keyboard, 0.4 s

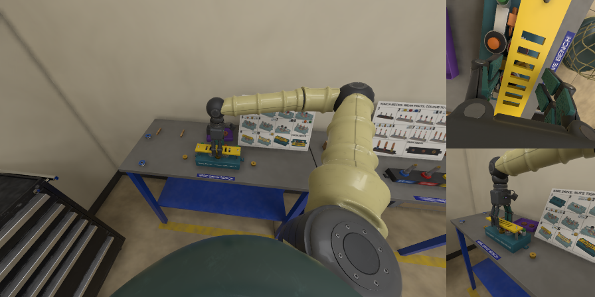R -27 581 585, 0 100 -1, -12 -1 -99, 69. Base. Head -35 45. Camera 697, 0 71 71, 100 0 0

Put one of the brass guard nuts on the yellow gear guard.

> a1 r12 x2
